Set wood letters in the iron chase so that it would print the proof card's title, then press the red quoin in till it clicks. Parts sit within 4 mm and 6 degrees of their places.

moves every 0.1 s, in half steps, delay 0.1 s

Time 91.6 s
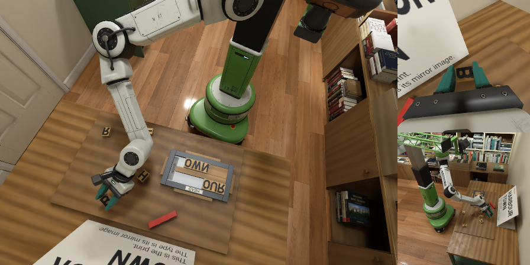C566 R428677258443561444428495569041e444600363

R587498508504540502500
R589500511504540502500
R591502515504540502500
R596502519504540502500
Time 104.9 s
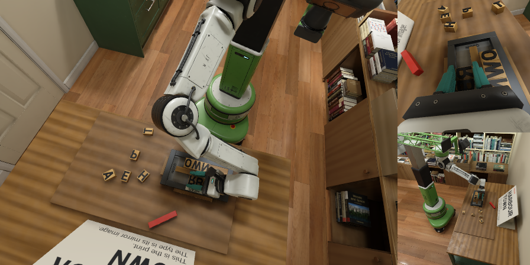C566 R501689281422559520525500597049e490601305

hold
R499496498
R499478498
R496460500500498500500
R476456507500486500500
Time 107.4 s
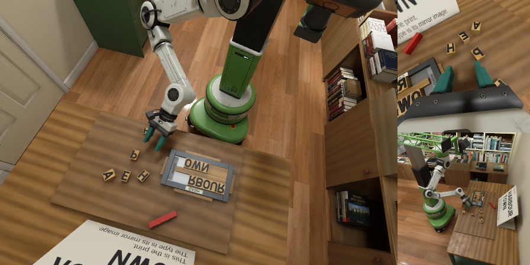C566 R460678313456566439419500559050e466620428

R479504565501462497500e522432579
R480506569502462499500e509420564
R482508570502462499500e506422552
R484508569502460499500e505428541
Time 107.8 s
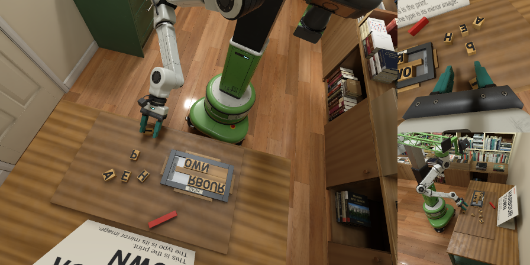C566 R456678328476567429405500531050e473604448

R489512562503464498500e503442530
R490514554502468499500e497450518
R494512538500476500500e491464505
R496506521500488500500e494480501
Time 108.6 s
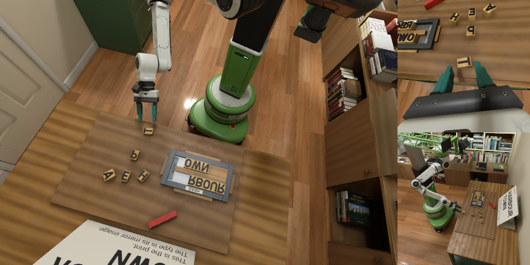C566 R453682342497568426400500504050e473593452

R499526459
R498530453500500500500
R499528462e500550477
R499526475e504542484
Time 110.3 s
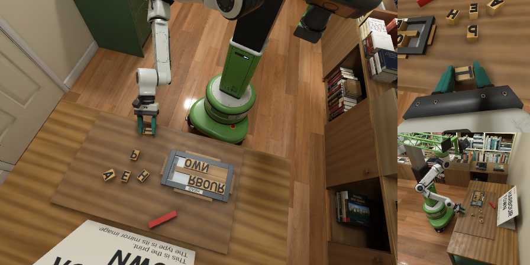C566 R452690332497568427400500504042e470606445

R500498500500500500490
R500488500500500500490
R500466500500502500490
R502450487501494502500
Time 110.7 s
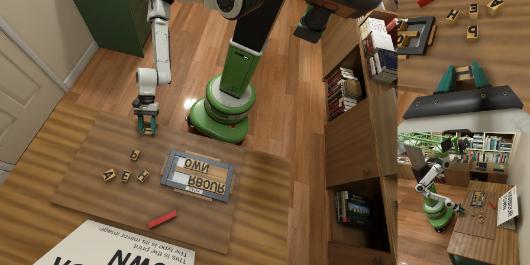C566 R452689332497568427400500504041e470604446

R504450463499480503500
R504462442499468503500
R507474436499464503500
R513482437500462504500
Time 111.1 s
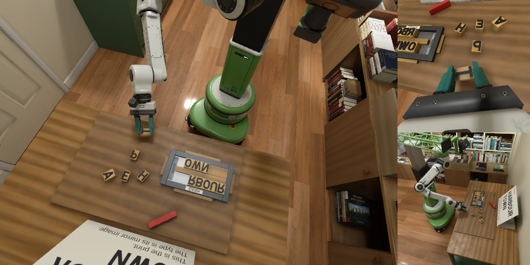C566 R453680325505568427400499492041e460594439

R517488442499462505500
R522492446498462504500
R527494450499462503500
R530496455499460503500
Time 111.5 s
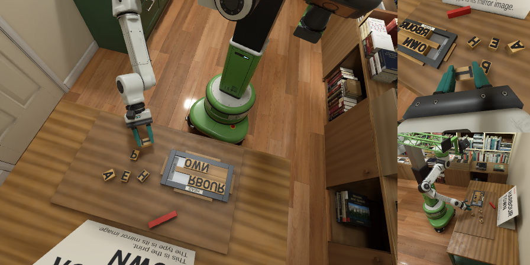C566 R457677311525568431407495462041e443581414

R533496461498460504500e473474412
R536496466498462504500e484492431
R541500472498462504500e487498434
R546502476497460502500e490500434
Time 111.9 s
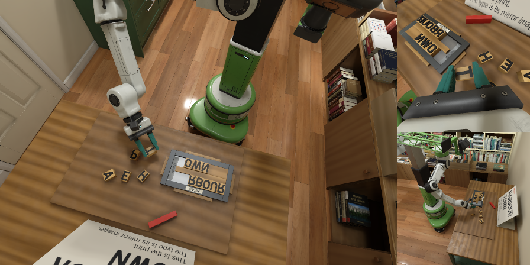C566 R464677303541568439422492438041e439577397

R549502481497460502500e493502439
R554502485498462501500e496506445
R558504488498462501500e498508448
R561506493497460502500e500510447
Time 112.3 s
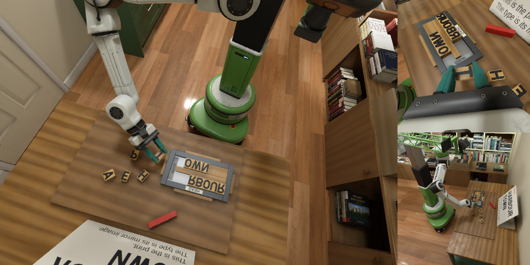C566 R475678299556568452442490419041e438578385

R564508500497460502500e501512453
R565512502497462502500e503524466
R563520505497466502500e506540471
R548518507498476501500e506532478
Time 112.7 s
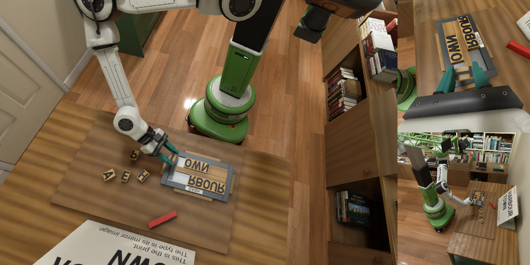C566 R488680299566567467467487407041e438584377

R524510505500488500500e503514489
hold
hold
R499510498
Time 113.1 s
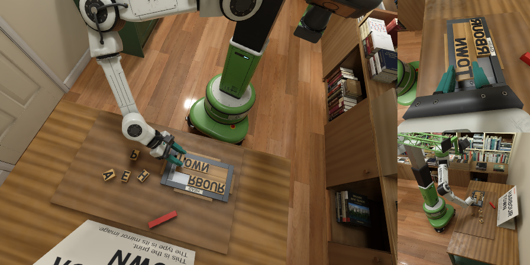C566 R493682300569567473475486404041e439585376

R499518498e504524507
R499520498
R500514500
R502508503e502514512
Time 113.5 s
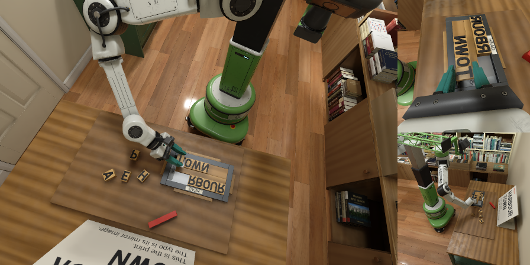C566 R493685300568567472475486404041e440590376

R504504507e502512515
R502504503508500498500e502510496
R503508498519500496500e504508475
R506514494520500495500e506512467
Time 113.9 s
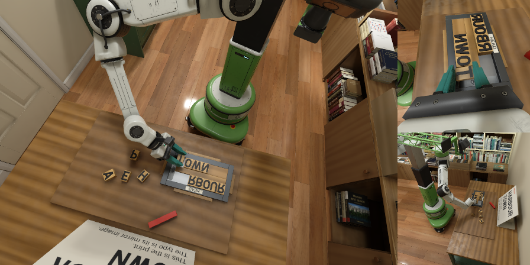C566 R493687300569568475475490404041e440592376

R507514496516500496500e506514474
R507508496e504512486
Re502510496
R502500499
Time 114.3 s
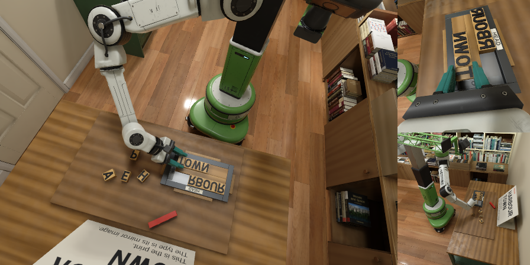C566 R494689299571568481474500403041e441594372

hold
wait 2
R500498500500500500510
R500498500500500500509
hold
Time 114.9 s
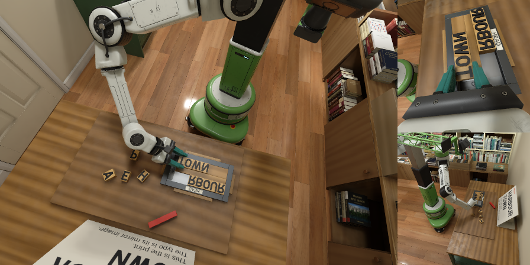C566 R494689299571568481474499403041e441595373

hold
hold
hold
R502490499e499498505
R502470499e496492514
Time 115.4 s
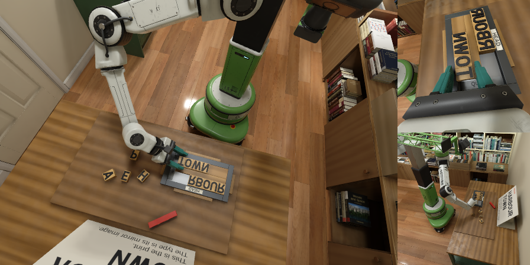C566 R494689299571568481474500403050e441595373

R481456499500504500500e496494533
R448452498501514497500e499508558
R417462497500522496500e503518570
R399474496499528494500
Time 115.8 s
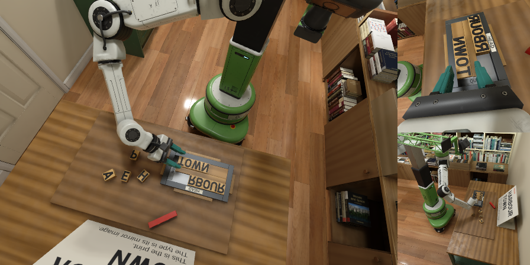C566 R487680298570568476468500405050e441595383

R388484493497532495500
R383490493497532495500
R383494493497532495500
R382496491497532495500
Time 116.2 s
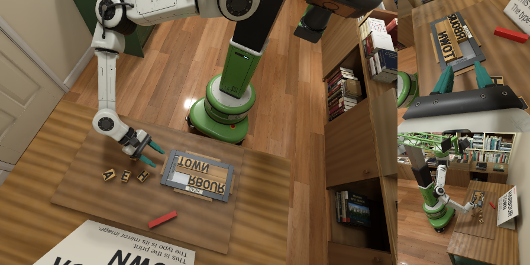C566 R464677297566564460448500414050e442598391

R382498491496534498500
R382502491496534498500e505516501
R381504490496534498500e506518490
R382508487495534496500e509526479
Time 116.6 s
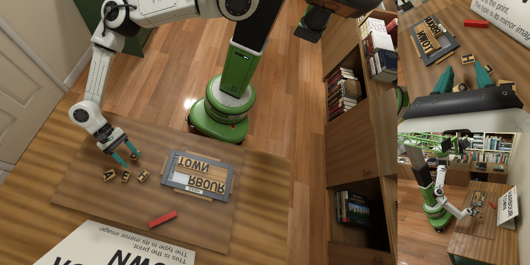C566 R439677295556561444429500429050e443602391

R392514484495532496500
R407520479496528498500
R436520481497522499500
R471512489
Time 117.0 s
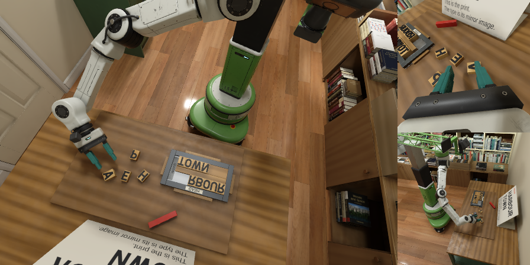C566 R418680292544558432416501446050e446609384

hold
R502500499
hold
R502502499501500502507
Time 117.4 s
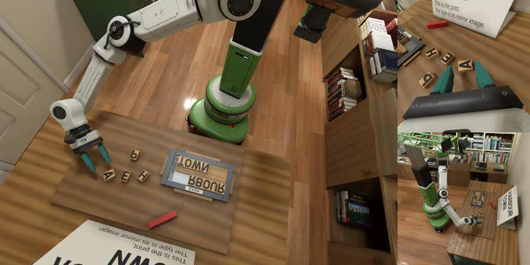C566 R416681291542558430414500448050e446610383

R511512482500502500500
R520524466500502500500
R522530462500502500500
R518528467
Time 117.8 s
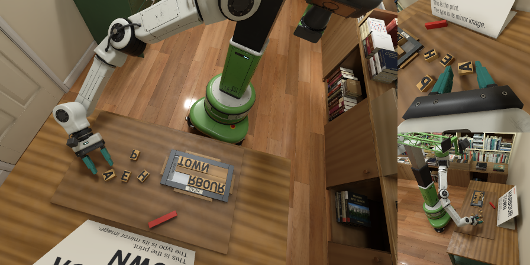C566 R418684287541558430414500449057e447613379

R513526479
R506522487
R502514496
hold
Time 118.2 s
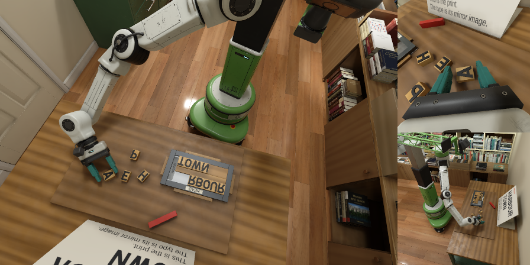C566 R420690283541558430414500450057e450616375

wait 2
R500498500500500500460
R500498500500500500460
R500498500500500500460
hold
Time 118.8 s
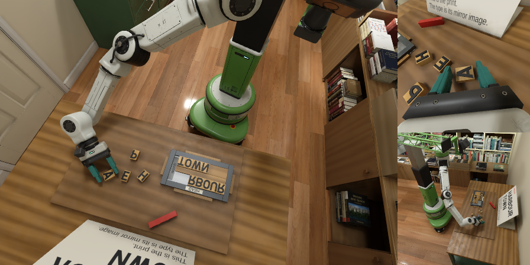C566 R421690283541558430414500450054e450616375

R500500500500500500460
R500500500500500500460
R500500500500500500490
R500500500500500500490
R500488500500500500490
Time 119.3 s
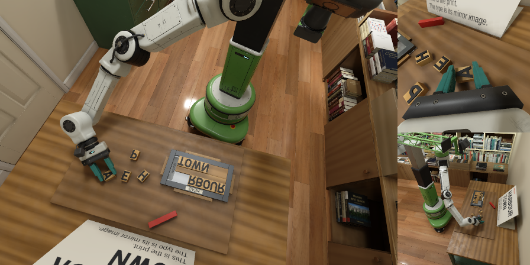C566 R420690283541558430414500449041e450616375

R500466500
R504454500501508502500
R513460499504524502500
R520470498505534504500
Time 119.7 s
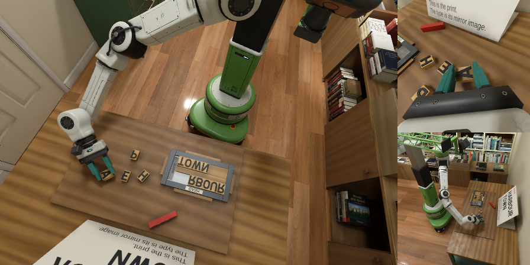C566 R422683283535559428410500456041e446610385

R522480499505538504500
R524488498506540503500
R524490498505540501500
R524492498505540501500
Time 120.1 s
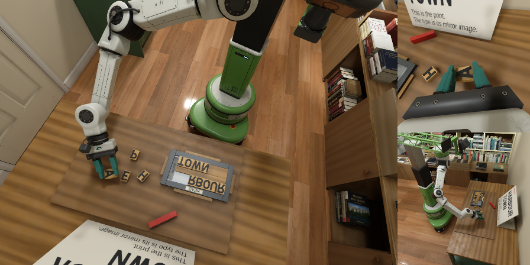C566 R426679282512563424401499483041e445604397

R523494500506540503500
R523494500506540503500
R524494498505538501500e479436471
R526494497505538501500e481444455
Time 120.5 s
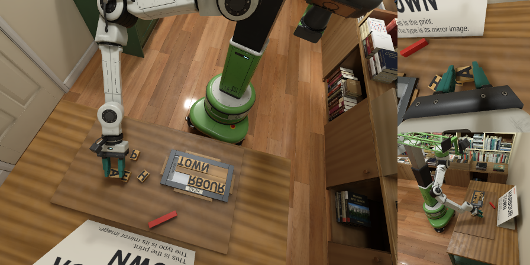C566 R431678282493566425400498508041e442595396

R525496499505540501500
R525496499505542501500e491470452
R526496501507542500500e498496460
R528498500507540500500e504524475
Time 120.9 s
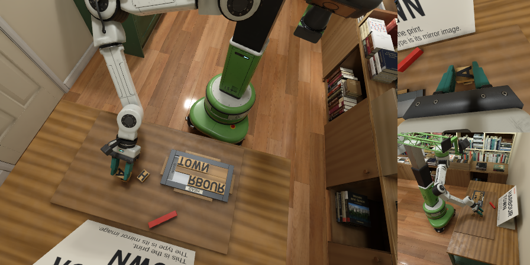C566 R436677281472569433407497536041e439586387

R529498502504540500500e510550485
R531498501504540500500e514560480
R532498500504540500500
R532498500504540500500
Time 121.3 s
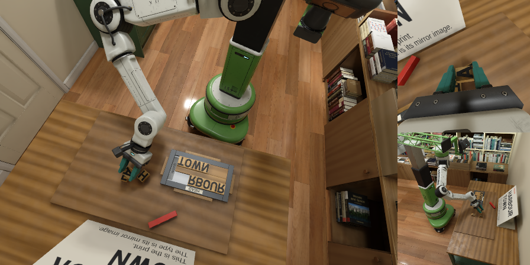C566 R443677282453572448423496563041e441596381

R532498500504540500500
R534498499503542501500
R537498500503542501500
R539498500503540501500
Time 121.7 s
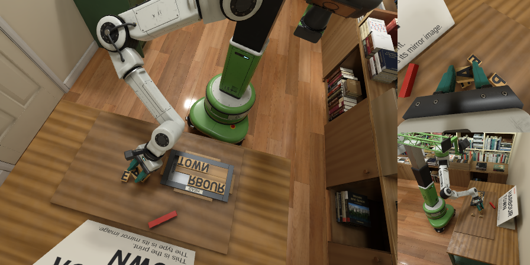C566 R450677282441573466445494583041e445605371

R541498499504540502500
R544498500502542503500
R547500501502542503500e538540434
R549500502502540503500e541536435
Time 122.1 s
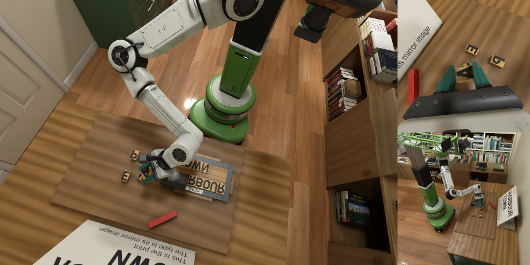C566 R459677283433573486471492595041e452614359

R553500500503540505500
R561504502503540505500e543514422
R565504502504538507500e529450386
R572502500504538511500e535412360
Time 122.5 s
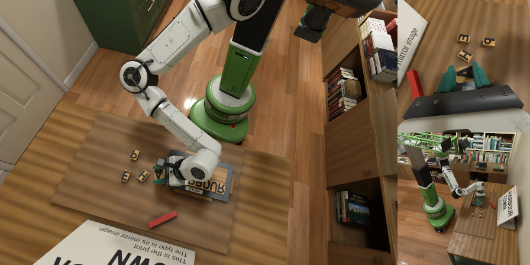C566 R472678283429570507499489599041e460615341

R582504499504538516500e562418354
R585510500507532517500e582448374
R576518500507522517500e588476404
R553518500507514512500e569492440
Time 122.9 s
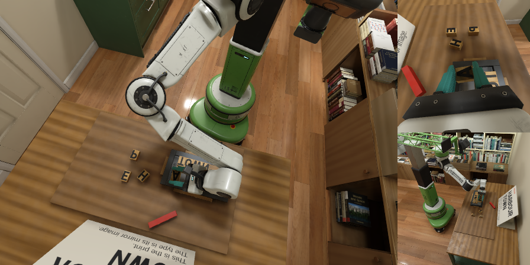C566 R488680283424560526522487597041e475603315

R527510498503506505500e533498474
hold
hold
hold
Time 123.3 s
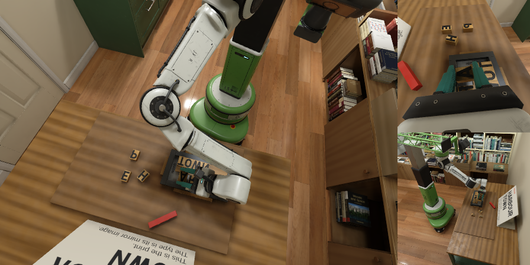C566 R491681283423558529525486596041e479603312

R498512501e508494491
R498524501501500502500e518490483
R500522500e520490482
R500514500e514490485
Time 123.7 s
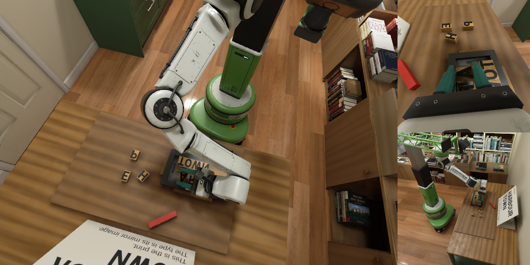C566 R491685283423557529525485596041e482601309

R500508496e513484486
R498504492498500501500e512488489
R501504495490500503500e506494494
R504510500480500505500
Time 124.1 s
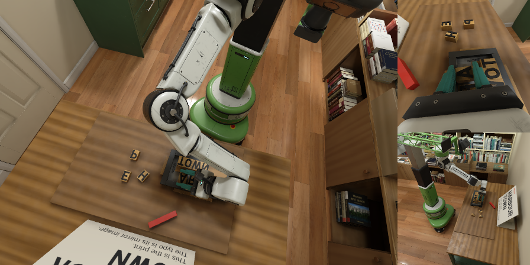C566 R491686282422557528526488596041e484599307

R507514500478498506500
R508512502483500503500
R507508500491500501500
hold
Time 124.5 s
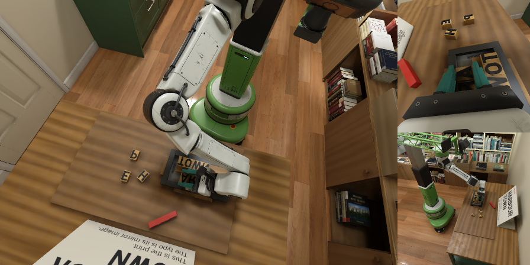C566 R493689282421558521526499597041e484601308

R503500501
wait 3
R500500500500500500510
R500500500500500500509
hold
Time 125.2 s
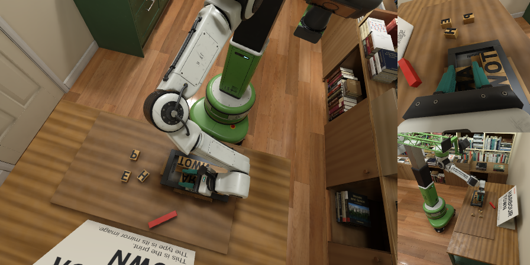C566 R493689282421558521525500597041e484601308

hold
hold
hold
R498488501
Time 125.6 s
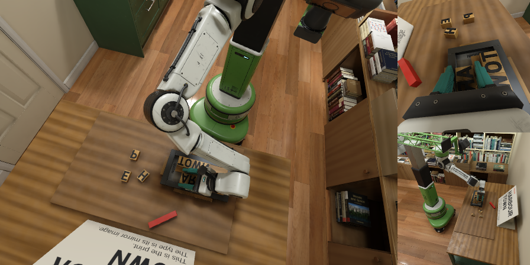C566 R493689282421558521525500597050e484601308

R498468501
R485452497500502500500
R461448492498506497500
R431456489497514495500
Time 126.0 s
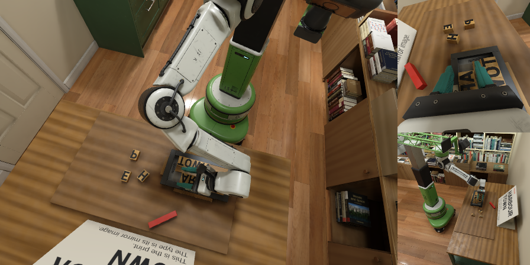C566 R489681282422558522527500596050e479595309

R411472486498524492500e450462526
R405490487498530492500
R409500490496534493500
R420514497496536493500
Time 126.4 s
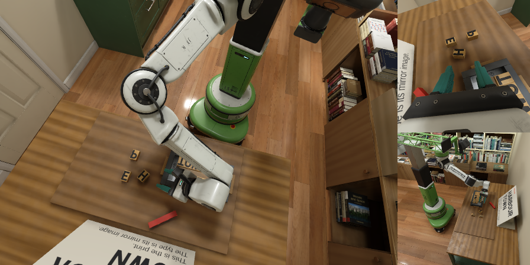C566 R471677279431563536546500589050e470591315

R428524502497532495500
R446522506498522497500
R474510503499510498500
hold
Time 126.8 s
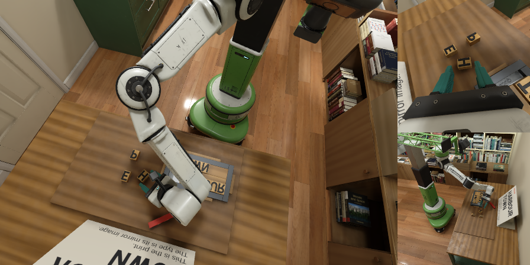C566 R460681280440565546560499580050e468594318

hold
hold
R485512513498502501507
R469524527
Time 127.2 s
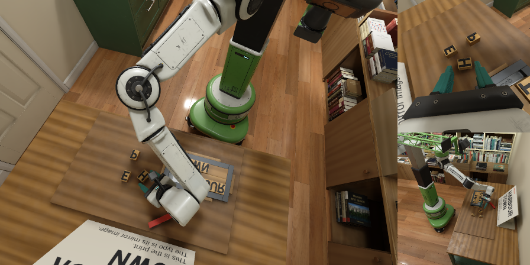C566 R459682280440566546561500580050e467594319

R464530530
R470528524500500500500e491508512
R479526516
R489522509
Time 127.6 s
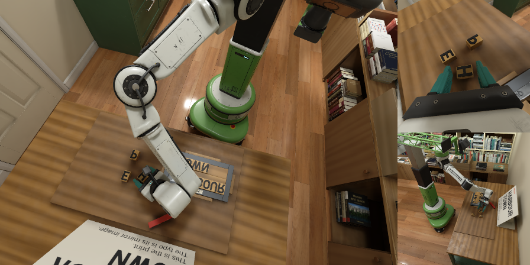C566 R452688285440565546561500579057e465597322

R496514505
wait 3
R500498500500500500460
R500500500500500500460
R500500500500500500460
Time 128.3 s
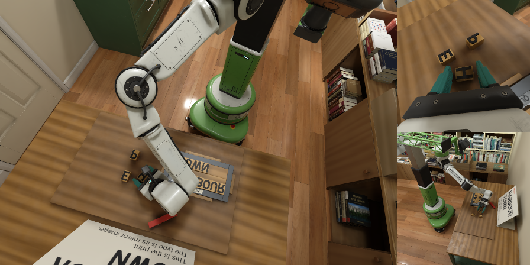C566 R452690286440565546561500579057e465598322

hold
hold
hold
R500498500500500500460
R500498500500500500460
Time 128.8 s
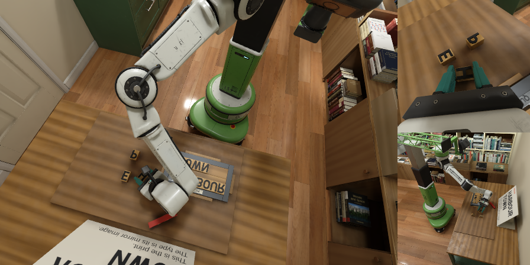C566 R452690286440565546561500579041e465598322

R500498500500500500490
R501500502500500500490
R501488502500500500490
R500466500
R512446498502496499500
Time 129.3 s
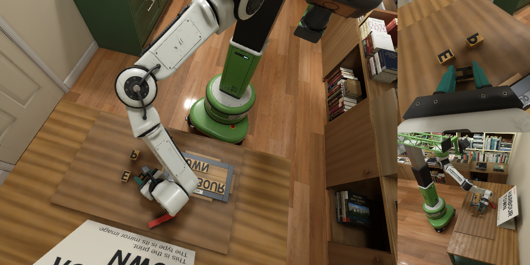C566 R452688286440565546561500579041e464596323

R537440500503488498500
R564450498507478496500e499464489
R581470497510470494500e514476476
R595488496513466495500e528492468
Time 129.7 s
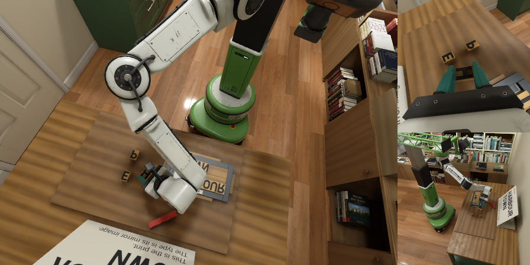C566 R459678286437566542554498584041e462590323

R597502497511466496500e534502467
R589514498510470497500
R570526497508476498500
R545526497505484497500
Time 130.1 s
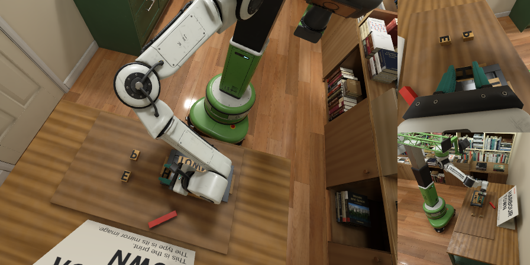C566 R480679285430565530530488595041e471591314

R521516500
hold
R500500500500500500500
hold
